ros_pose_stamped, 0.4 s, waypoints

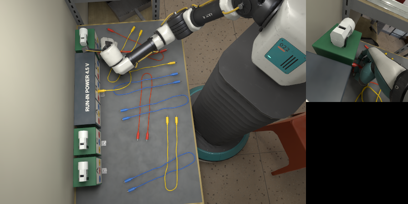R 331 -618 35, 23 -23 -94, -70 -71 0, 0, tips 18 36 106, 20 56 108, 7 46 63, -10 43 56, -22 42 51. Base. Camera 554 -40 1094, -20 -20 -96, -71 70 0
pose: {position: {x: 0.3310, y: -0.6184, z: 0.0346}, orientation: {x: 0.912, y: -0.375, z: 0.154, w: 0.062}}
gripper: {position: 0.0001}
thumb: {thumb_x: 0.0178, thumb_y: 0.0358, thumb_z: 0.1057}
index: {index_x: 0.0200, index_y: 0.0564, index_z: 0.1078}
middle: {middle_x: 0.0065, middle_y: 0.0455, middle_z: 0.0627}
ring: {ring_x: -0.0100, ring_y: 0.0433, ring_z: 0.0558}
little: {little_x: -0.0223, little_y: 0.0419, little_z: 0.0509}
base: {forward: 0.0000, left: 0.0000, turn_left: 0.000}

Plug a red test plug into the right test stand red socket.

pose: {position: {x: 0.3338, y: -0.6203, z: 0.0356}, orientation: {x: 0.912, y: -0.374, z: 0.155, w: 0.063}}
gripper: {position: 0.0000}
thumb: {thumb_x: 0.0225, thumb_y: 0.0610, thumb_z: 0.0886}
index: {index_x: 0.0246, index_y: 0.0342, index_z: 0.0906}
middle: {middle_x: 0.0066, middle_y: 0.0456, middle_z: 0.0618}
ring: {ring_x: -0.0097, ring_y: 0.0431, ring_z: 0.0553}
little: {little_x: -0.0220, little_y: 0.0418, little_z: 0.0511}
base: {forward: 0.0003, left: -0.0001, turn_left: 0.001}
